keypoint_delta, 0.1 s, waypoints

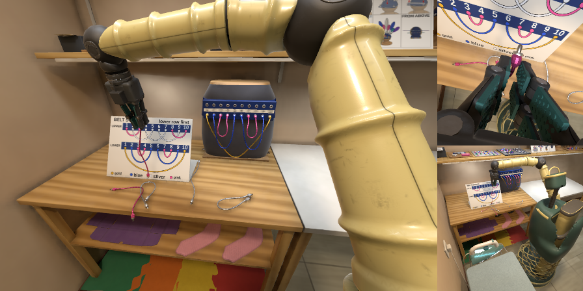R -284 179 520, 2 96 27, 99 2 -14, 11. Head -9 28. Camera 1290, 0 47 88, 100 0 0

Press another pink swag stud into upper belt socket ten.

R498494500513500501491500505 E503503
